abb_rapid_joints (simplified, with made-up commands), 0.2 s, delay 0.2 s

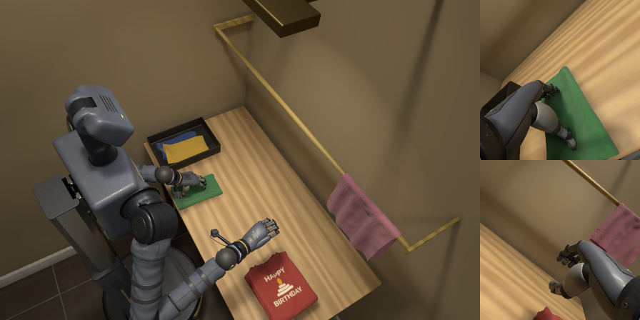R joints -35 23 17 130 30 -21 -1, 426 -334 1022, 64 3 -77, 77 4 64, 46, tips 15 17 124, 21 77 125, 4 77 125, -13 77 121, -28 79 109. L joints -12 19 -38 111 -15 -57 37, 360 80 815, 3 -1 -100, -98 19 -3, 96, tips 15 14 121, 21 -105 125, 4 -106 125, -13 -105 122, -28 -103 103. Torso joints 838. Base. Camera -45 -696 2248, 39 44 -81, 79 -61 4
T_ROB_R: MoveAbsJ [-35.2,23.5,17.5,129.7,30.4,-20.6,-1.4], v10, fine, tool0;
T_ROB_R: g_MoveTo 45.5;
T_ROB_R: Set_thumb [15.1,16.7,124.2];
T_ROB_R: Set_index [21.4,77.1,125.1];
T_ROB_R: Set_middle [3.6,77.3,125.2];
T_ROB_R: Set_ring [-12.8,77.5,121.5];
T_ROB_R: Set_little [-27.7,79.2,109.3];
T_ROB_L: MoveAbsJ [-11.5,19.2,-38.5,111.2,-14.8,-57.4,37.4], v10, fine, tool0;
T_ROB_L: g_MoveTo 96.0;
T_ROB_L: Set_thumb [15.1,13.9,120.9];
T_ROB_L: Set_index [21.2,-104.6,124.6];
T_ROB_L: Set_middle [4.0,-106.2,125.2];
T_ROB_L: Set_ring [-13.0,-104.6,121.9];
T_ROB_L: Set_little [-28.1,-102.7,103.2];
Set_torso [837.6];
Set_base [0.0,0.0,0.0];

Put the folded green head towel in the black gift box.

T_ROB_R: MoveAbsJ [-35.1,23.4,17.4,129.7,30.3,-20.7,-1.5], v10, fine, tool0;
T_ROB_R: g_MoveTo 45.7;
T_ROB_R: Set_thumb [15.1,17.1,124.2];
T_ROB_R: Set_index [21.4,76.8,125.1];
T_ROB_R: Set_middle [3.7,76.9,125.1];
T_ROB_R: Set_ring [-12.7,77.6,121.5];
T_ROB_R: Set_little [-27.6,79.4,109.3];
T_ROB_L: MoveAbsJ [-12.5,18.7,-38.0,111.1,-16.1,-57.8,38.6], v20, fine, tool0;
T_ROB_L: Set_thumb [14.7,14.4,121.0];
T_ROB_L: Set_index [21.1,-105.2,124.4];
T_ROB_L: Set_middle [3.2,-101.5,125.8];
T_ROB_L: Set_ring [-13.0,-104.7,121.8];
T_ROB_L: Set_little [-28.0,-102.7,103.3];
Set_base [0.1,0.0,0.0];
